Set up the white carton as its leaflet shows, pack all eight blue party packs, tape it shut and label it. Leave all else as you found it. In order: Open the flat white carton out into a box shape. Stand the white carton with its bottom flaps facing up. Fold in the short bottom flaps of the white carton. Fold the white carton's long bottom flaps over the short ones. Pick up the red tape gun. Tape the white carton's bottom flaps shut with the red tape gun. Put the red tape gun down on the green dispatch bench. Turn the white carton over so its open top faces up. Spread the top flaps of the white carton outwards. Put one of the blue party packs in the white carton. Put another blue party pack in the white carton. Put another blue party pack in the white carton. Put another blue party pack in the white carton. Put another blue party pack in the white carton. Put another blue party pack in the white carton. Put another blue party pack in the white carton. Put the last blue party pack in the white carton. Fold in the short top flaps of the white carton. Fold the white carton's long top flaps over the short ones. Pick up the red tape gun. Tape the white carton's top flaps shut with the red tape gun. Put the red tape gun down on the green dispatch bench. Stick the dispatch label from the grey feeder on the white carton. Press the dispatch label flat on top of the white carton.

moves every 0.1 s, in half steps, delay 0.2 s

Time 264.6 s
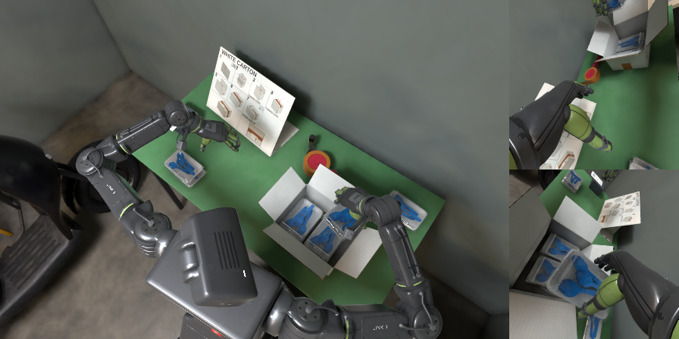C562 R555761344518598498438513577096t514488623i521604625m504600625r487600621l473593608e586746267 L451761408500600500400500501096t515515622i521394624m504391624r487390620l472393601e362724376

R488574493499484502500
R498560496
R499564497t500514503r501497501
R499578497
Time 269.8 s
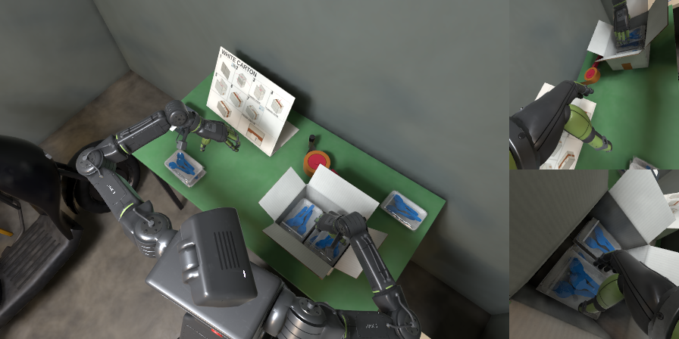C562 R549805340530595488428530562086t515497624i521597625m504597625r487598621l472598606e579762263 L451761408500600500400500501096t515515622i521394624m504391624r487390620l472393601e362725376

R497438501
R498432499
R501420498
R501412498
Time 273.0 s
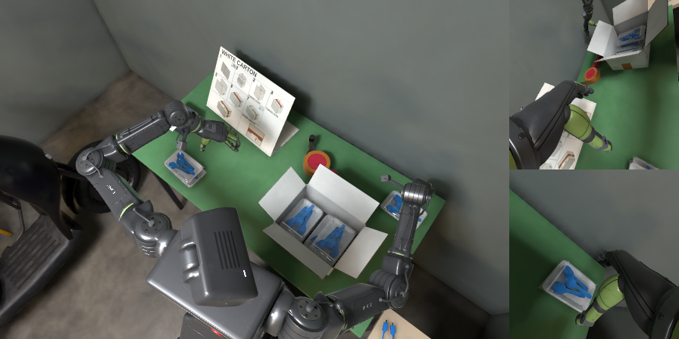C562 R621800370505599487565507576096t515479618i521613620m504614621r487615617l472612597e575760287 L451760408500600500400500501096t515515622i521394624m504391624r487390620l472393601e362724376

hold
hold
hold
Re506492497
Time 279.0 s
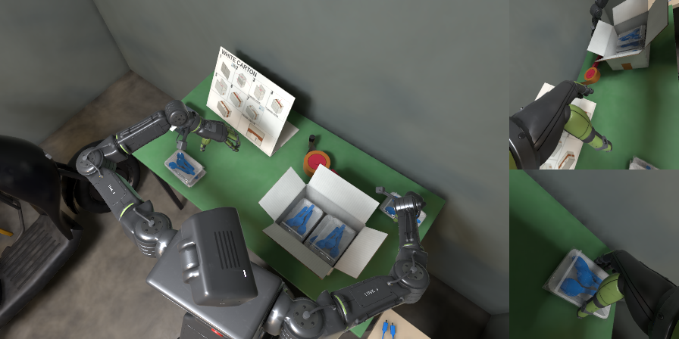C562 R622821368504599486568507573096t515489623i521604625m504603625r488603622l472596607e583741289 L451761408500600500400500501096t515515622i521394624m504391624r487390620l472393601e362725376

R499420497
R498424499
R498440499
R501458498
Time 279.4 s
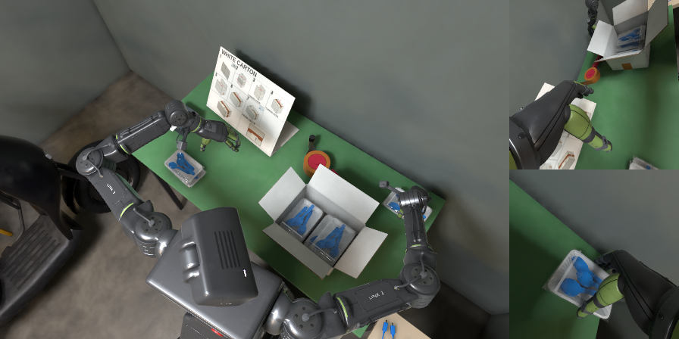C562 R622807368504599487568506573096t515489623i521604625m504603625r488603622l472596607e586733285 L451761408500600500400500501096t515515622i521394624m504391624r487390620l472393601e362724376

R501476498
R498490499
hold
hold
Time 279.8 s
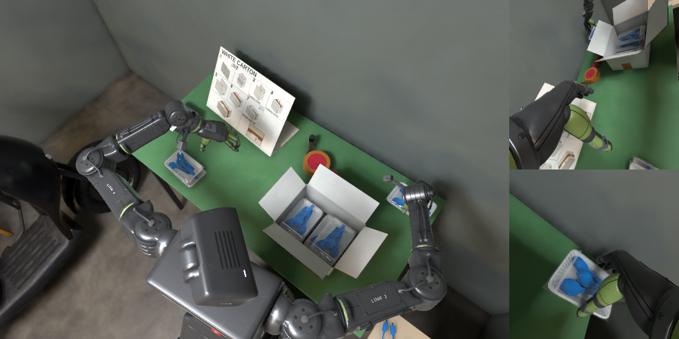C562 R623797368504599487568507573096t515489623i521604625m504603625r488603622l472596607e587729283 L451761408500600500400500501096t515515622i521394624m504391624r487390620l472393601e362724376

R499476497500492500500
R499450497500484500500e505474491
R499418497500474500500
R495398497500466500500
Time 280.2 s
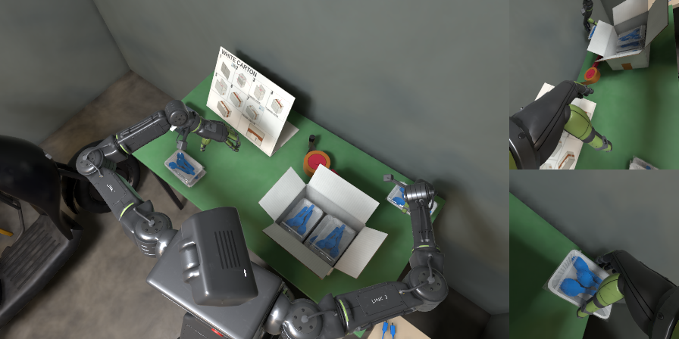C562 R622794368505599487565507575096t515489623i521604625m504603625r488603622l472596607e587729283 L451761408500600500400500501096t515515622i521394624m504391624r487390620l472393601e362724376

R484388495500458500500
R465388493500452500500
R434406489497448501500
R409430486497448501500
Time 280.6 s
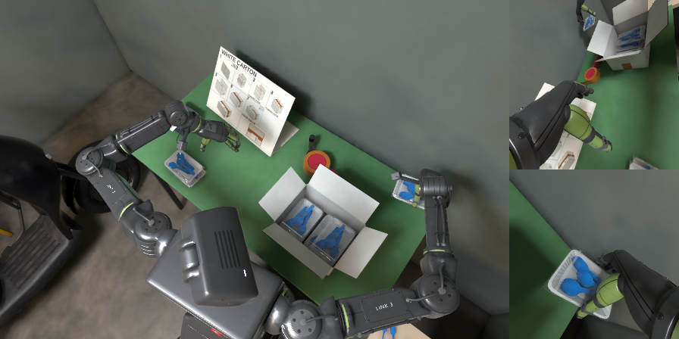C562 R620773368508599489543507590096t515489623i521604625m504603625r488603622l472596607e589721278 L451761408500600500400500501096t515515622i521394624m504391624r487390620l472393601e362724376

R389460484499450502500e503488471
R380482483499456502500e502492473
R377496481499460502500i499494502m500497501e501498482
R376498483499460502500e501498491
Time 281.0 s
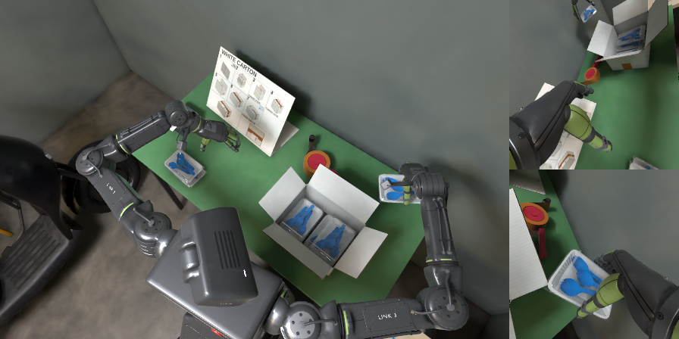C562 R600760365512599491506508600096t515489623i521604625m504603625r488603622l472596607e590716271 L451761408500600500400500501096t515515622i521394624m504391624r487390620l472393601e362724376

R377500481499460502500
R376500483499460502500
R376502483499460502500
R377500481499460502500
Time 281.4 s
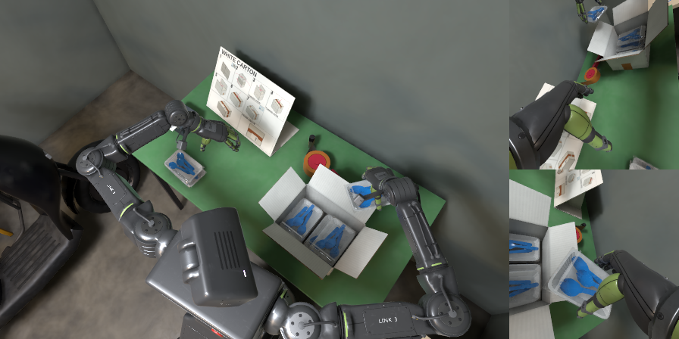C562 R574760362514599495476508597096t515489623i521605625m504603626r488603622l472596607e590716268 L451760408500600500400500501096t515515622i521394624m504391624r487390620l472393601e362724376

R377500481499460502500e497494529
R378502482499458502500
R383508483499456502500
R393520484499456502500
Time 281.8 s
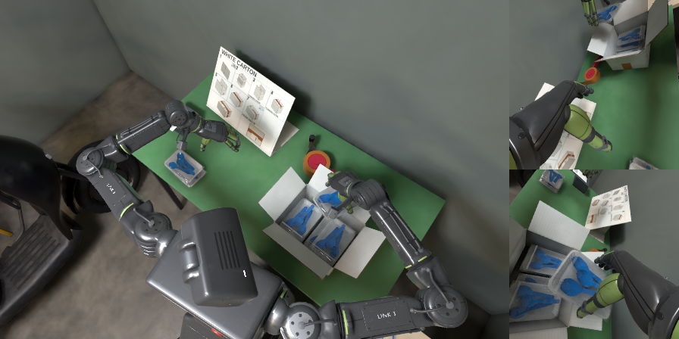C562 R548760359515599499449509585096t515489623i521605625m504602626r488603622l472596607e590716272 L451761408500600500400500501096t515515622i521394624m504391624r487390620l472393601e362725376

R433550488499466502500
R474574494501478503500
R496572495501488503500
R503560495e501520498
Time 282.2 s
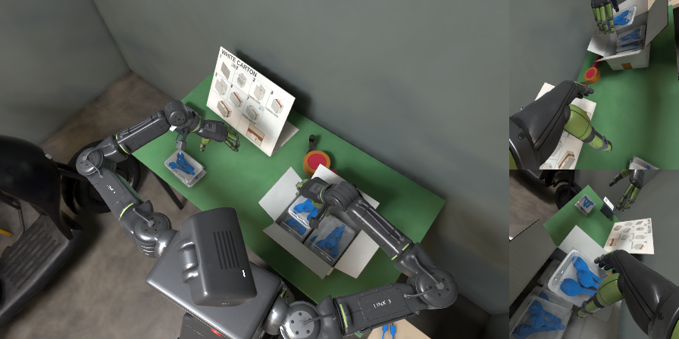C562 R529768357514599502427509567096t515489623i521605625m504602626r488603622l472596607e588718282 L451761408500600500400500501096t515515622i521394624m504391624r487390620l472393601e362725376

R502564497e499520502 Le500496500
R499576497e496538502
R498582499e495540504
R501582498
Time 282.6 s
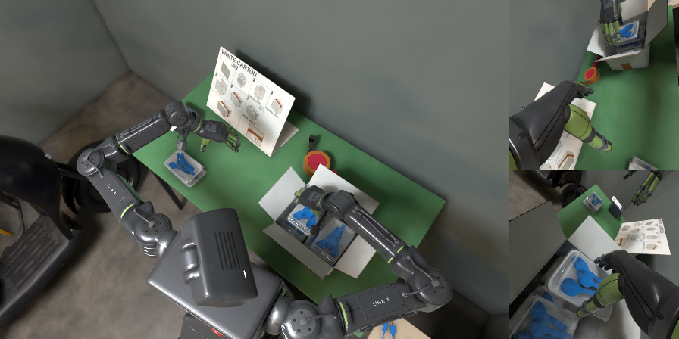C562 R529783357513599502424509565096t515489623i521605625m504602626r488603622l472596607e588724282 L451760408500600500400500501096t515515622i521394624m504391624r487390620l472393601e362725376

R501564498
R500544496t499511503m501497500
R500534496
R499530497
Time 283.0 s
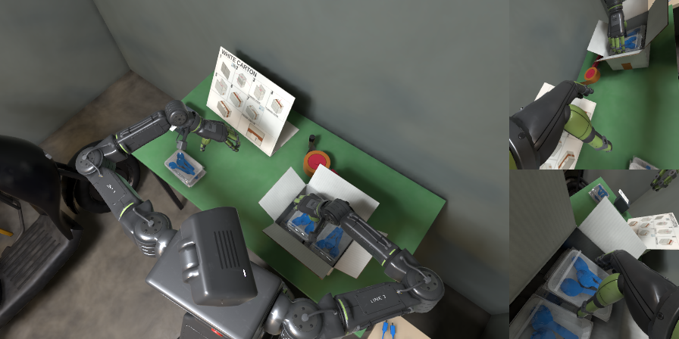C562 R529799357513599502424509565096t515489623i521605625m504602626r488603622l472596607e587733283 L451761408500600500400500501096t515515622i521394624m504391624r487390620l472393601e362724376

R500526500
R501524498t500508502i500496501m500498500
R499514497t500503501i500499500m500499500
Rt500499500i500501500m500501500r500501500l500501500
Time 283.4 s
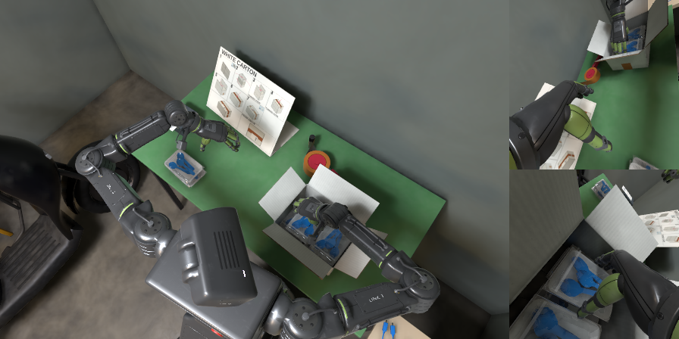C562 R529806357513599502424509565096t514489623i521605625m505602626r488603622l472596607e586736283 L451761408500600500400500501096t515515622i521394624m504391624r487390620l472393601e362724376

Rt500498499i500504498m500504500r500504500l500503499
Rt501497499i500509496m500506499r500505499l500504498
hold
Ri500508496
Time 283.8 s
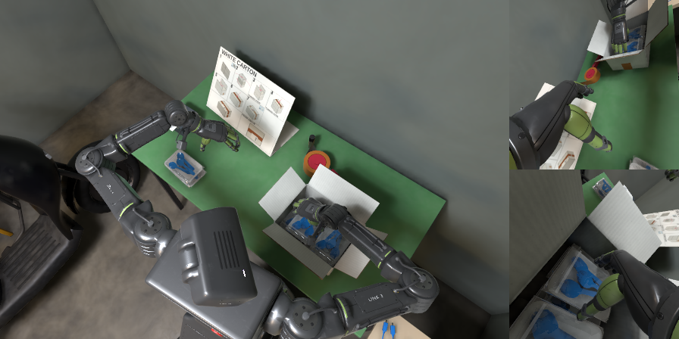C562 R529807357513599502424509565096t514485622i521605624m504604626r487606622l472598606e586737283 L451761408500600500400500501096t515515622i521394624m504391624r487390620l472393601e362724376

R501498498i500501499r500501499l500506497
Rt500501500l500505497
Rm500501500r500501499
Rt500501500l499504498
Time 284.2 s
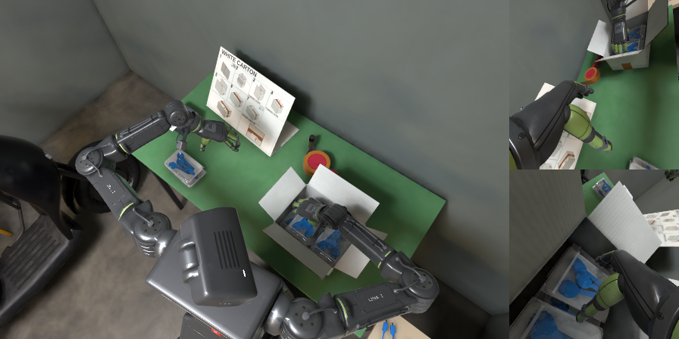C562 R529807357513599502424509565096t515484622i520607624m504608625r487608621l472603603e586737283 L451761408500600500400500501096t515515622i521394624m504391624r487390620l472393601e362724376

Rm500501499
hold
Ri501504498l500501499
hold
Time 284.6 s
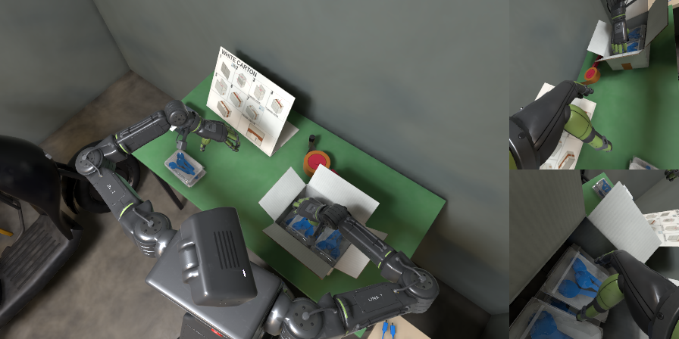C562 R529807357513599502424509565096t515485622i520605625m504609624r487609620l472607601e586737283 L451761408500600500400500501096t515515622i521394624m504391624r487390620l472393601e362724376

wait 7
R502498497
hold
hold
hold
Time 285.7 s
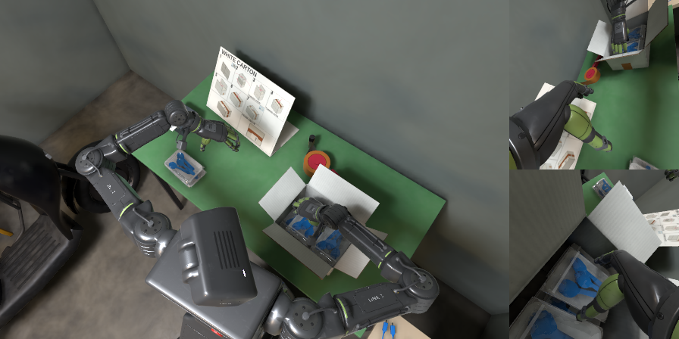C562 R529807357513599502424509565096t515485622i521604625m504609624r487609620l472607600e586737283 L451761408500600500400500501096t515515622i521394624m504391624r487390620l472393601e362724376

R502476497 L484508512502492501500t500505497i500490495m500495497r500495497l500495496
R503452495 L465520528501482503500
R502434497 L446534545502472504500
R502424497 L433544558504466505500
R502410497e507456495 L423550568504460505500
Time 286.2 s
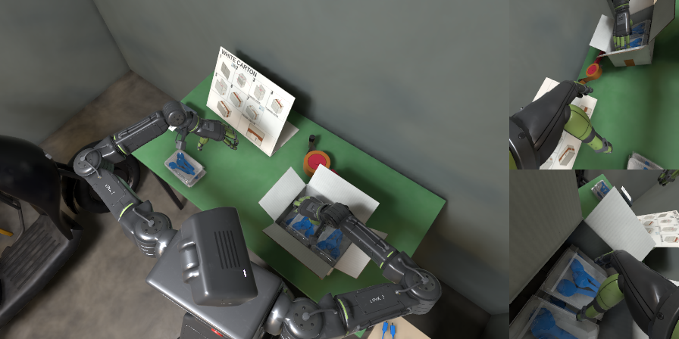C562 R530803356513599503424508565096t515485622i521604625m504609624r487609620l472607600e587735282 L448763412499600500400499494096t515518620i521390622m504387622r487387618l472390598e360724374

R501404498e504452500 L419552571506458506500
R501416498e502460501 L419552571505458507500
R505438496e501472498 L420552574505456507500
R523462488499506502500e505480480 L420554574506456506500
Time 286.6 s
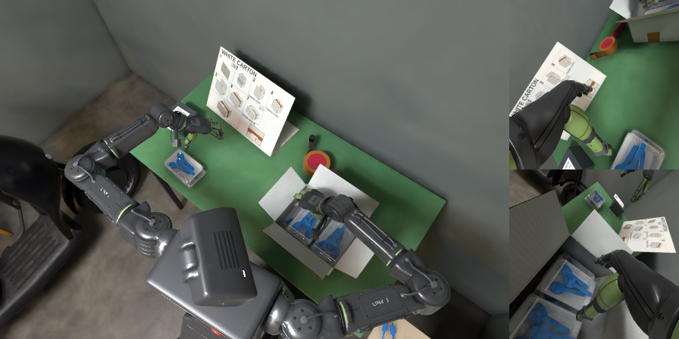C562 R530784356513599503424508565096t515485622i521604625m504609624r487609620l472607600e588726281 L432774426495600502406496467096t515520619i521388622m504386621r487385617l472388597e355723368

R544474477500510504500 L420552569506458506500
R569470466500516507500 L425546565506460506500
R590464457499522509500 L432540560506464506500
R603462451499526509500 L449532547504472505500
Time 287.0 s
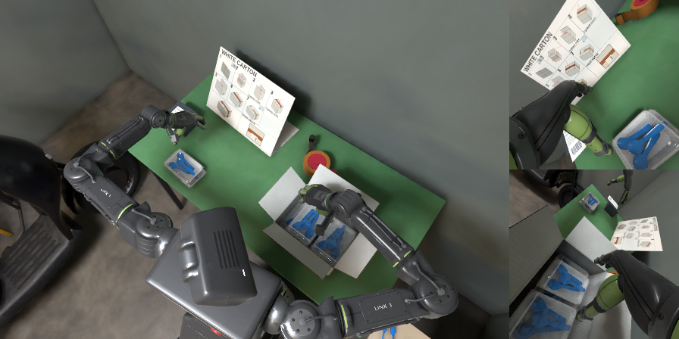C562 R536774353511599502427507568096t515485622i521604625m504609624r487609620l472607600e590722271 L412787444490599502424493435096t515520619i521388622m504386621r487385617l472388597e355725368

R606460449499526509500 L466522531504480505500
R603460451499524509500 L484510516
R593464455499522509500
R573472466500518507500 L501498498500500500500
